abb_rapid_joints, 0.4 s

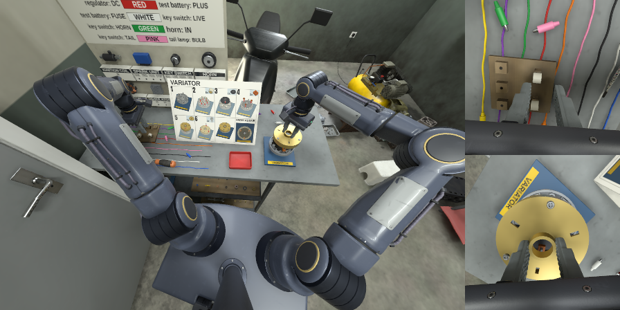R joints 14 53 59 81 -59 87 -96, 519 -87 158, 0 0 -100, 54 84 0, 33. L joints 36 31 -12 74 -8 61 -115, 403 584 92, 0 0 -100, -95 -31 0, 28. Torso joints 528. Base. Head 17 59. Camera 39 21 676, 50 15 -85, 29 -96 0
T_ROB_R: MoveAbsJ [13.8,52.9,58.8,81.0,-59.2,87.2,-96.1], vmax, fine, tool0;
T_ROB_R: g_MoveTo 32.5;
T_ROB_L: MoveAbsJ [36.2,30.7,-12.5,74.2,-8.1,61.2,-115.2], vmax, fine, tool0;
T_ROB_L: g_MoveTo 28.4;
Set_torso [527.6];
Set_base [0.0,0.0,0.0];
Set_head [16.8,58.6];

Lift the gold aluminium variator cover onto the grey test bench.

T_ROB_R: MoveAbsJ [24.5,47.9,61.4,85.9,-58.1,86.2,-102.3], vmax, fine, tool0;
T_ROB_R: g_MoveTo 26.6;
